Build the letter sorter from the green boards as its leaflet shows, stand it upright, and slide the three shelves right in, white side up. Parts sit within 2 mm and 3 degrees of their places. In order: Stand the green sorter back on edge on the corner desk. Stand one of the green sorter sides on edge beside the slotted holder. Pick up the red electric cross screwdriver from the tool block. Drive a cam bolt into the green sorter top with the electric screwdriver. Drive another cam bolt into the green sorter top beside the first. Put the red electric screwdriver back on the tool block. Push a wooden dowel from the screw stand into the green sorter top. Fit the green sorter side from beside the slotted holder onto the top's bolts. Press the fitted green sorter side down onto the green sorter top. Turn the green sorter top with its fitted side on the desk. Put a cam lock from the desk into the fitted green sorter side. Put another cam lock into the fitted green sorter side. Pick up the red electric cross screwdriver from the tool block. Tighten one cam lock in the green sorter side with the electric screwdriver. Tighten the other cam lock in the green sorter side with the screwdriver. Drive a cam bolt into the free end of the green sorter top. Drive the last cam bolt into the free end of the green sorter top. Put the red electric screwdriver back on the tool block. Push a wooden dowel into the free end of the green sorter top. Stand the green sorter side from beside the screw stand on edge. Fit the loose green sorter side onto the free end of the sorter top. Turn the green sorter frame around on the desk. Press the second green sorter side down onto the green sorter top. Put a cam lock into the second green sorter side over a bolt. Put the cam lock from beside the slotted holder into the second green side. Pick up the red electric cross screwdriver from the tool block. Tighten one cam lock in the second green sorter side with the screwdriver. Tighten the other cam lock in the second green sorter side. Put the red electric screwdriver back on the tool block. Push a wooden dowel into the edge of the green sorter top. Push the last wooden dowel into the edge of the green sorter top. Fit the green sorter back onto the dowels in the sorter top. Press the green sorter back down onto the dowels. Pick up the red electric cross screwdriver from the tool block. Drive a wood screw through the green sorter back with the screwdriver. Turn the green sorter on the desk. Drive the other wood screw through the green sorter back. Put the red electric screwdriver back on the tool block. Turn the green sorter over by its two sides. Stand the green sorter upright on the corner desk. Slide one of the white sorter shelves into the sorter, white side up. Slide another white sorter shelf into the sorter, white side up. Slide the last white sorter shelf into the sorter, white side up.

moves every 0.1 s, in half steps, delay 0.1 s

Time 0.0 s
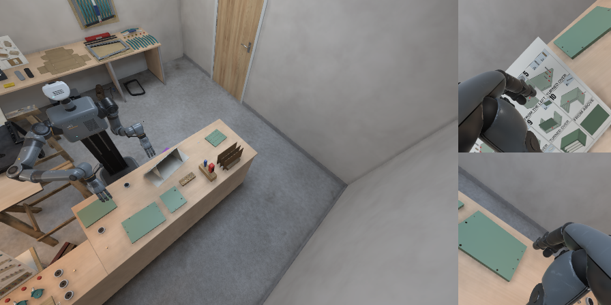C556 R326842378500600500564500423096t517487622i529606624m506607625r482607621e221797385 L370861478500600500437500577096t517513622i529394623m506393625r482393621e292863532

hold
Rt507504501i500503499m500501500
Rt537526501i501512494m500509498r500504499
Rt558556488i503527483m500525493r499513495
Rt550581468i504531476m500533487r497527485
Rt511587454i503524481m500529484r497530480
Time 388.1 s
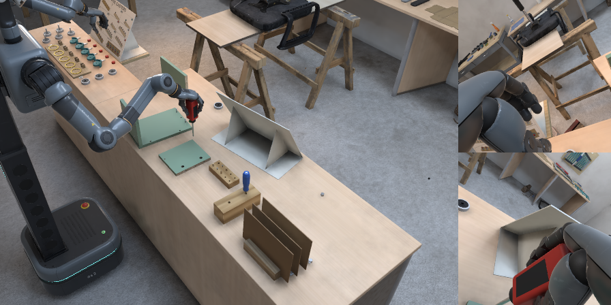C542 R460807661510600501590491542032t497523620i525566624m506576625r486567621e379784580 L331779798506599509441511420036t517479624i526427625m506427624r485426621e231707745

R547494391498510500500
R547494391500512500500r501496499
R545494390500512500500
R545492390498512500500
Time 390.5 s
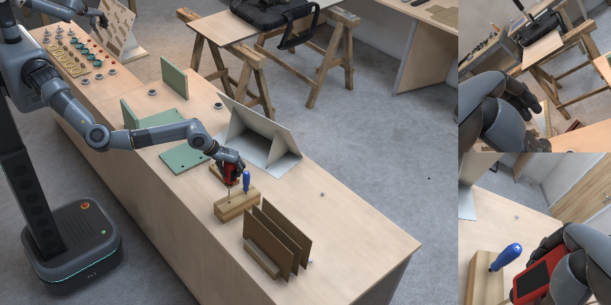C542 R504802561508600497599492509031t495523619i525565624m506576625r486566621e386762558 L331779798506599509441511420036t517479624i526427625m506427624r485426621e231707745

hold
hold
R498508502500498498500
R496520502500496494500
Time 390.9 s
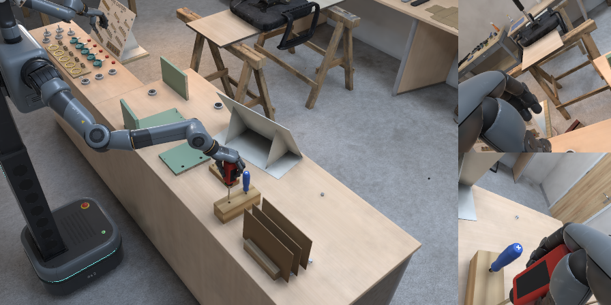C542 R504803561509600498599492509031t495523619i525565624m506576625r486566621e386763558 L331779798506599509441511420036t517479624i526427625m506427624r485426621e231707745

R496522500
R498518500
hold
R498502502
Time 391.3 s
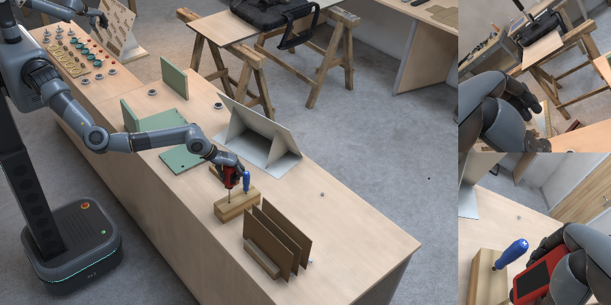C542 R504808561511599498599490510031t495523619i525565624m506576625r486566621e385765558 L331779798506599509441511420036t517479624i526427625m506427624r485426621e231707745

hold
R498496500
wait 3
R500496500
hold
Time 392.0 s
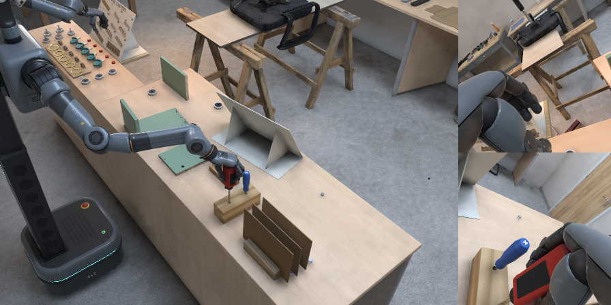C542 R504808561511599498599490510031t495523619i525565624m506576625r486566621e385765558 L331779798506599509441511420036t517479624i526427625m506427624r485426621e231707745

hold
R498510500
R498526500
R498540500
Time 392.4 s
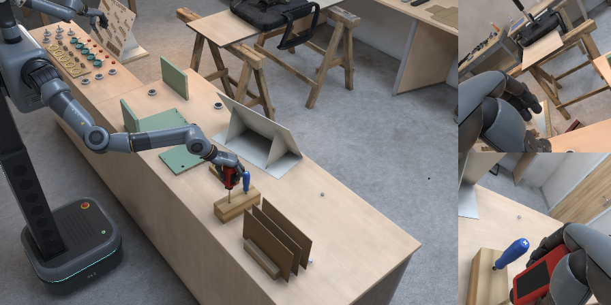C542 R504810561511599498599490510031t495523619i525565624m506576625r486566621e385766559 L331779798506599509441511420036t517479624i526427625m506427624r485426621e231707745

R498544500t516542485m500483494r501495498
R498538502
R498526502498500500500
R498518500t517542485i498478491r501493498
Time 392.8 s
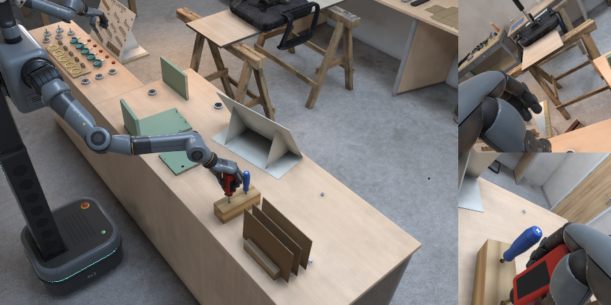C542 R504819561511599498599490510031t494523619i525564623m506575625r486566621e385768562 L331779798506599509441511420036t517479624i526427625m506427624r485426621e231707745

R498514500
hold
hold
hold
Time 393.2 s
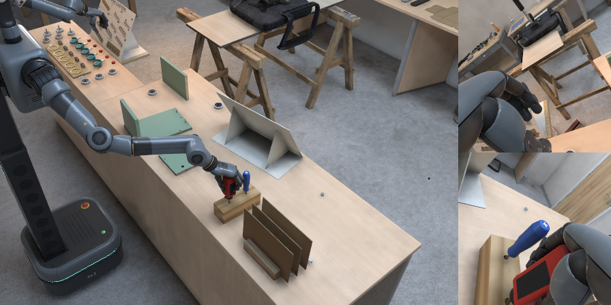C542 R504822561511599497599490510031t494522619i525564623m506575624r486566621e385769563 L331779798506599509441511420036t517479624i526427625m506427624r485426621e231707745

R498498500t509523496i499489496m500491498r501497499
Rt499500500i500499500m500499500r500499500
Rt500499500i500501500m500501500r500501500
Rt500500499i500502500m500502500r500502500
Rt500500499i500502500m500502500r500503500
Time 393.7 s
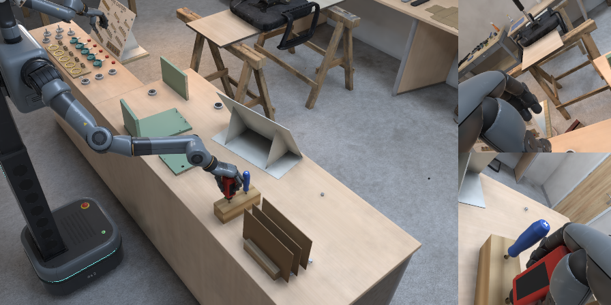C542 R504822561511599497599490510035t494519619i525566624m506577625r486567621e385769563 L331779798506599509441511420036t517479624i526427625m506427624r485426621e231707745

Rt500499500i500502500m500503500r500503500
Rt509491502i501511500m500509499r499511500
Rt516487504i501516501m500513500r499515500
Rt515487503i502517501m500513500r499516500
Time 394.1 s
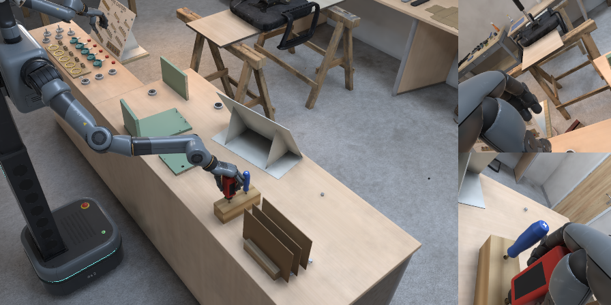C542 R503821561511599497599490510053t502512621i526577624m506586624r485578621e385768563 L331779798507599509441511420036t517479624i526427625m506427624r485426621e231707745

Rt512493502m500507500
Rt508498501m500501500
Ri500502500m500497500r500502500
Rt503500501m500496500
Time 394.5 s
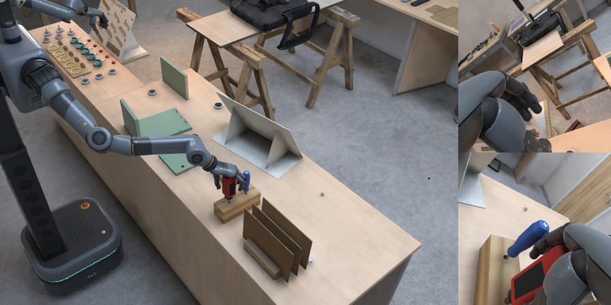C542 R503822561511599497599490510068t514505623i527587625m506592625r484587621e385769562 L331779798506599509441511420036t517479624i526427625m506427624r485426621e231707745

hold
Rt501500500m500498500
hold
R500500500
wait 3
R500490500
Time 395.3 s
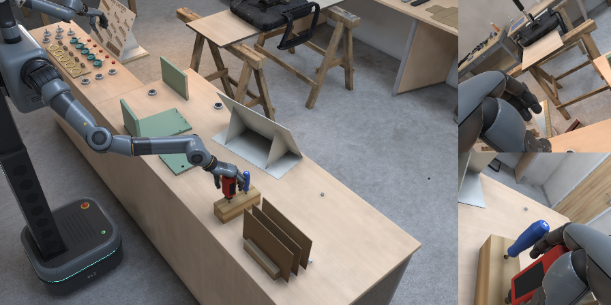C542 R503822561511599497599490510066t517505623i527587625m506588625r484588621e385769563 L331779798507599509441511420036t517479624i526427625m506427624r485426621e231707745

R500470500
R500448500
R500428500
R500416500
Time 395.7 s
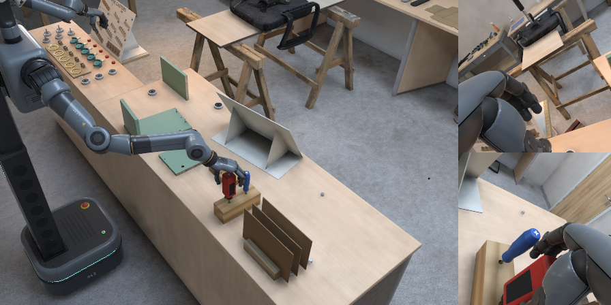C542 R503814562511599497599490510066t517505623i527588625m506588625r484588621e385767561 L331779798506599509441511420036t517479624i526427625m506427624r485426621e231707745

R500416500
R502428500
R502448500
R500468500
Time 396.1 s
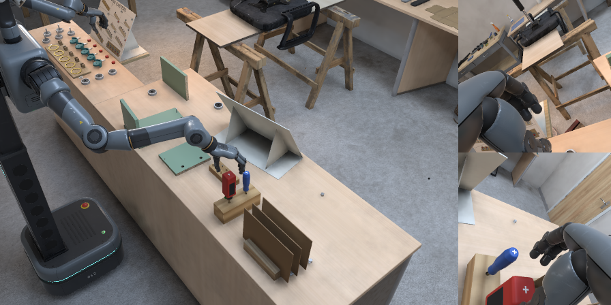C542 R503796562511599497599490511066t517505623i527588625m506588625r484588621e385762556 L331779798507599509441511420036t517479624i526427625m506427624r485426621e231707745

R500486500
hold
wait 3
R500502500
hold
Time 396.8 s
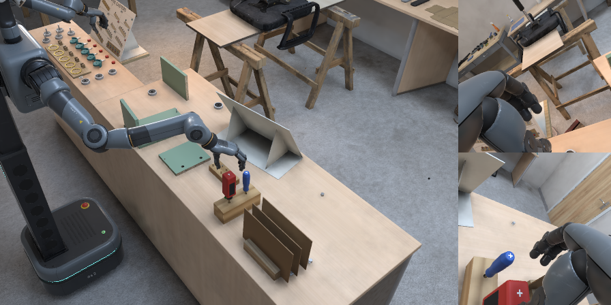C542 R503794561511599497599490511066t517505623i527588625m506588625r484588621e385761556 L331779798506599509441511420036t517479624i526427625m506427624r485426621e231707745

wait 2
Ri500501500
R500500500t500496500i501506500m500503500r501493499
Rt500489500i501512500m500509500r502473490
Rt500485499i501515499m500515500r503456468
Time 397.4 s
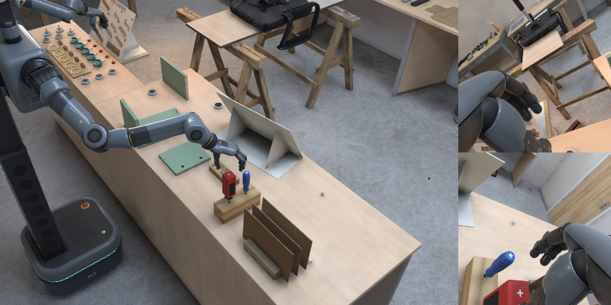C542 R504795561511599497599490511076t516501624i528594625m506592625r485577619e385761556 L331779798507599509441511420036t517479624i526427625m506427624r485426621e231707745

Rt500486498i501509499m500515500r502462454
Ri501506499r501481462
hold
Rr500499493
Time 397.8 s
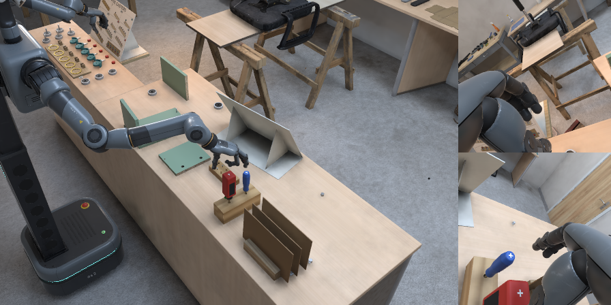C542 R504795561511599497599490511096t516487622i529605624m506606625r487540572e385761556 L331779798507599509441511420036t517479624i526427625m506427624r485426621e231707745

Rr500500495
Rr500501496
hold
hold
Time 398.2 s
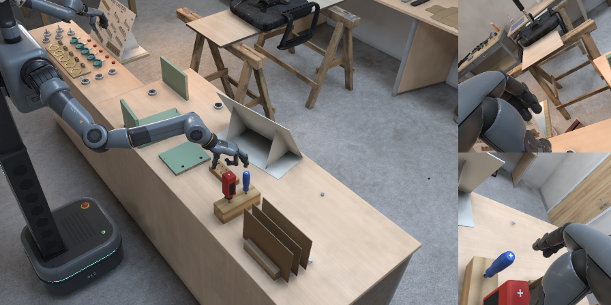C542 R504795561511599497599490511096t516487622i529604624m506607625r487541567e385761556 L331779798507599509441511420036t517479624i526427625m506427624r485426621e231707745

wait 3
R496510514500494500500t500509502i500498501m500498500
R492522532500486502500t500515502i499492501m500492500
R485536550500476504500t500517502i499489501m500489500
R479544566500470504500t500513500i499489500m500489500
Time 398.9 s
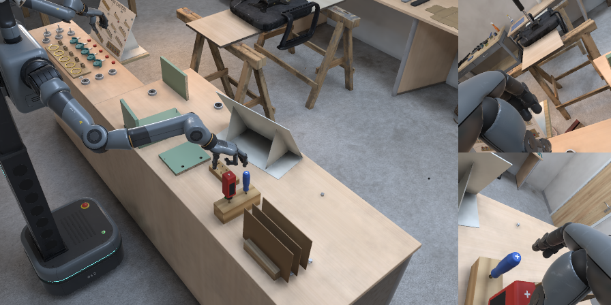C542 R503797565510599497598490516091t516495623i529601625m506604625r487541567e385762556 L331779798507599509441511420036t517479624i526427625m506427624r485426621e231707745

R475554578500466504500t500511500i499491499m500488500
R475558584500462504500t500512500i499491500m500488500
R473562586500460506500t500514500i499490500m500488500
R473562588500460506500t500513500i499489500m500488500
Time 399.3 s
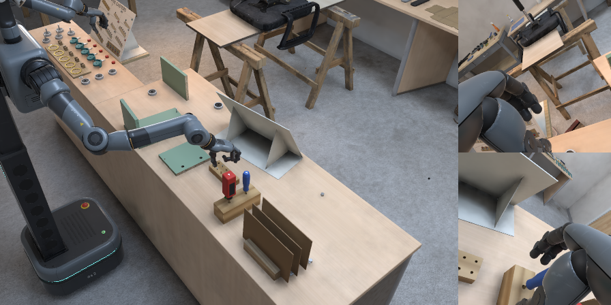C542 R497810584507600499590494544056t516513624i527585625m506586625r487541567e384768560 L331779798507599509441511420036t517479624i526427625m506427624r485426621e231707745

R475560586502462506500t500510500i499490500m500488500
R475558586502462506500t500508500i499488500m500488500
R473560586500460504500t500502500i499487500m500487500
R473560586500460504500t500503500i499493500m500494500
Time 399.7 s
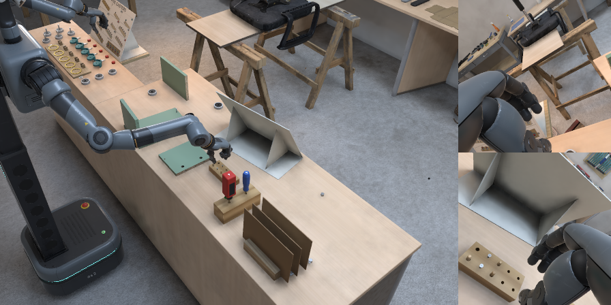C542 R491822600504600500575497566032t516525624i526573625m506573625r487541567e385770565 L331779798506599509441511420036t517479624i526427625m506427624r485426621e231707745

R477554578500466504500t500501500
R479546568500470504500t501510497i500495498m500496498r500500499
R483534550500476504500t500502500i500498500m500498500r500499500
R490520532500486502500t501506499i500496499m500497499r500500499
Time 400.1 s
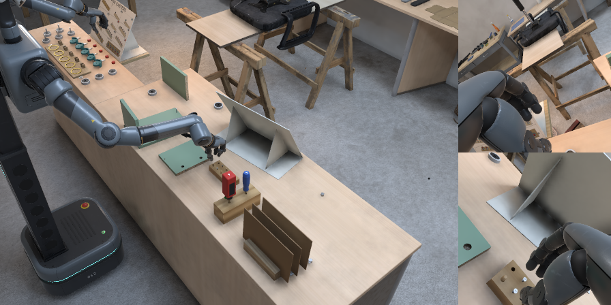C542 R486835619500600500553500585017t517531623i525564624m506565624r487541566e390773577 L331779798506599509441511420036t517479624i526427625m506427624r485426621e231707745

R494510516500494502500t501512497i499493498m500494498r500500498
R498502504500498500500t500499500i500501500m500500501r500500501
R500500498m500502501
Rt499492502
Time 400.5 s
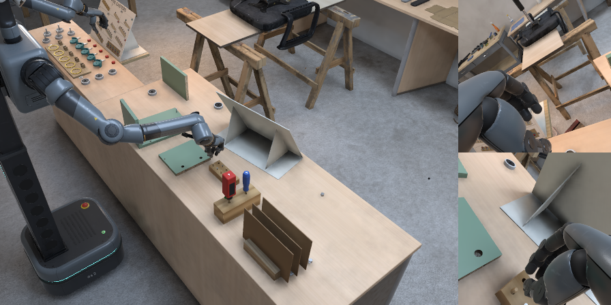C542 R484837622500600500549500587009t517536622i525561624m506562624r487540566e390773578 L331779798507599509441511420036t517479624i526427625m506427624r485426621e231707745

hold
hold
R500518498
R500536498
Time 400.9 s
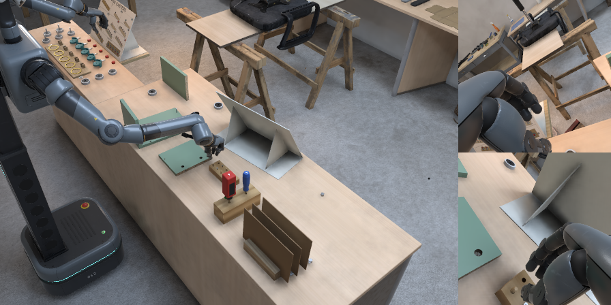C542 R485837622500600500549500587018t517530623i525564624m506564624r487540567e390773578 L331779798507599509441511420036t517479624i526427625m506427624r485426621e231707745

R500542500
R500540500
R500534498
R498524500
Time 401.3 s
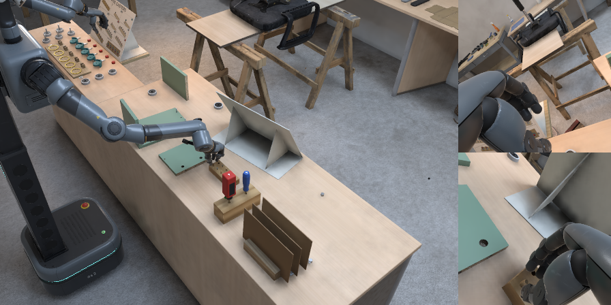C542 R485847621500600500549500587018t517530623i525564624m506564624r487540567e392773584 L331779798506599509441511420036t517479624i526427625m506427624r485426621e231707745

R498514500
R500504500
hold
hold
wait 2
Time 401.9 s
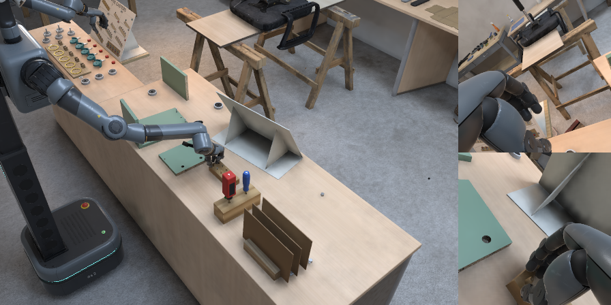C542 R485849621500600500549500587018t517530623i525564624m506564624r487540567e392773585 L331779798506599509441511420036t517479624i526427625m506427624r485426621e231707745

R500502500
R500506500
R500508500
R500506500
R500506500
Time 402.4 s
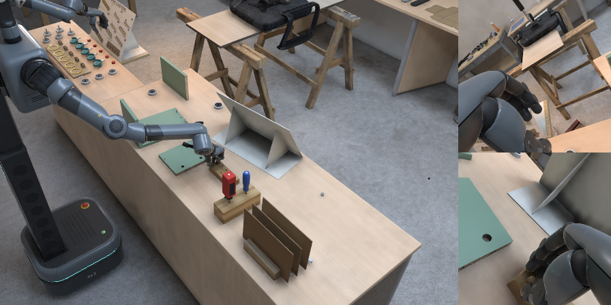C542 R485850621500600500549500587018t517530623i525564624m506564624r487540567e393773586 L331779798506599509441511420036t517479624i526427625m506427624r485426621e231707745

R500506500
R500500500
hold
hold
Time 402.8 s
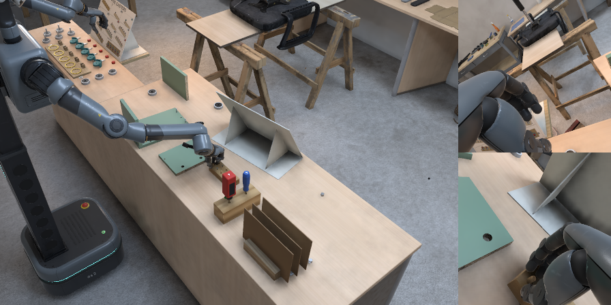C542 R485850621500600500549500587017t517530623i525564624m506564624r487540567e393773587 L331779798507599509441511420036t517479624i526427625m506427624r485426621e231707745

hold
hold
hold
hold
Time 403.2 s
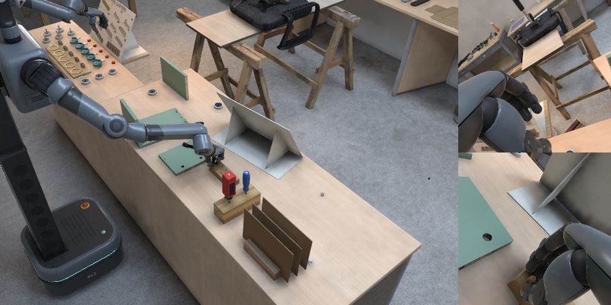C542 R485850621500600500549500587018t517530623i525564624m506564624r487540567e393773587 L331779798507599509441511420036t517479624i526427625m506427624r485426621e231707745

hold
hold
hold
hold
